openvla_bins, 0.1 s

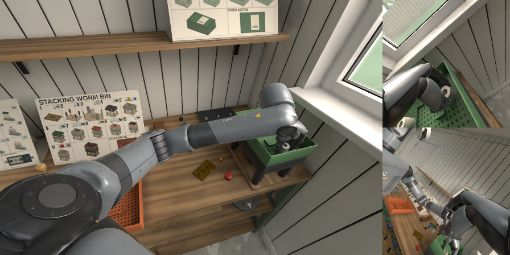R 332 74 178, -44 36 82, -63 -78 0, 24, tips 16 26 124, 25 67 124, 6 67 125, -13 40 66. L 323 66 543, 1 75 67, -96 18 -19, 22, tips 17 -27 123, 25 -66 124, 6 -65 125, -14 -43 56. Base. Head 30 42. Camera 614, 0 -74 -67

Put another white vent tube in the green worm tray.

128 128 128 128 128 128 64 128 128 128 128 128 128 128 128 128 128 128 128 128 128 128 128 128 128 62 128 128 128 128 126 128 128 126 128 128 128 128 128 128 128 128 128
